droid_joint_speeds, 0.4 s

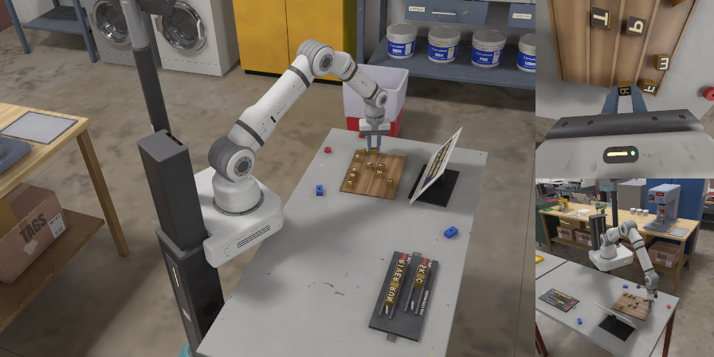R joints -1 54 84 0 42 -48, 685 6 37, 1 0 -100, -75 67 0, 21. Torso joints 598. Base. Camera -589 -1168 1244, 44 66 -61, 79 -60 -9

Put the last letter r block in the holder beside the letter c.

[0.10, -0.30, 0.20, 0.00, 0.11, 0.29, 0.90, 0.000, 0.000, 0.000, 0.000]
